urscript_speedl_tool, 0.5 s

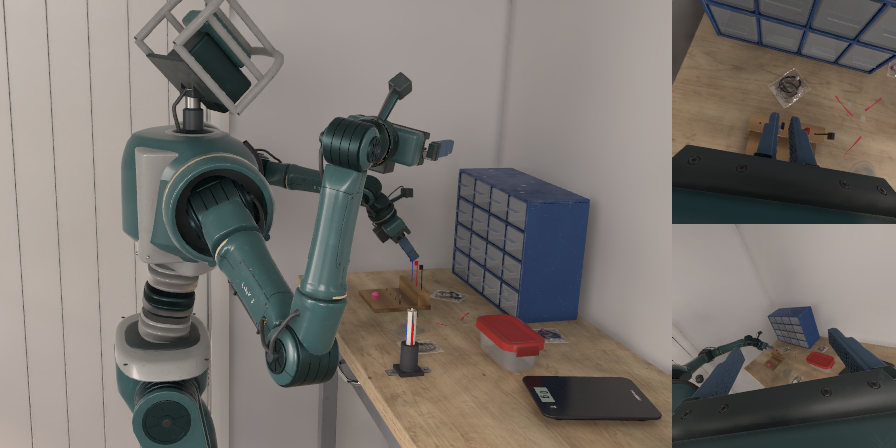R 118 175 1226, 45 7 89, 88 15 -46, 110. L 210 577 1969, 58 79 17, 26 2 -97, 14. Base. Camera 1576, 1 25 97, 100 -3 0

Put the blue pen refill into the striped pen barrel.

speedl(in_tool([0.000, 0.000, 0.000, 0.00, 0.00, 0.00]), a=5) # right
rq_move(0) # right
speedl(in_tool([0.000, 0.000, 0.001, 0.00, 0.00, 0.00]), a=5) # left
rq_move(250) # left
set_base([0.000, 0.000, 0.000])
